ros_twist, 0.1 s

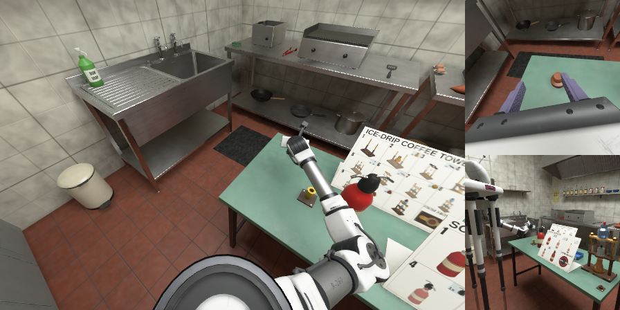R 857 -374 912, 77 -30 -56, -36 -93 1, 72. Base. Head -7 46. Camera 250 -10 1476, 69 -8 -72, -12 -99 0

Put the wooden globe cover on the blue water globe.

twist: {linear: {x: 0.013, y: -0.089, z: -0.114}, angular: {x: 0.01, y: -0.04, z: -0.15}}
gripper: {position: 0.072}
cmd_vel: {linear: {x: 0.000, y: 0.000}, angular: {z: 0.00}}
head: {pan: 0.00, tilt: 0.00}
